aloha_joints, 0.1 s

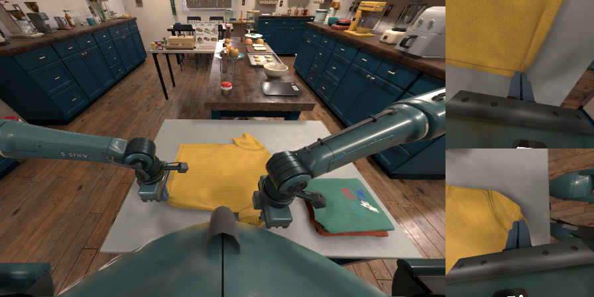R joints 103 34 -120 138 81 -67 13, 264 -119 867, -1 -1 -100, -100 -1 1, 2. L joints 99 49 -123 125 -100 66 -14, 339 194 831, -3 0 -100, -100 1 3, 2. Torso joints 372. Base. Head 0 46. Camera 110 0 1301, 69 0 -72, 0 -100 0
[1.722, 0.859, -2.147, 2.189, -1.741, 1.149, -0.242, 0.02, 1.795, 0.598, -2.099, 2.414, 1.409, -1.172, 0.220, 0.02, 0.372, 0.000, 0.000, 0.000, 0.000, 0.804]

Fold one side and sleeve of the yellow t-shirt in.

[1.729, 0.848, -2.130, 2.145, -1.658, 1.168, -0.303, 0.00, 1.832, 0.626, -2.058, 2.351, 1.553, -1.190, 0.088, 0.00, 0.372, 0.000, 0.000, 0.000, -0.002, 0.803]
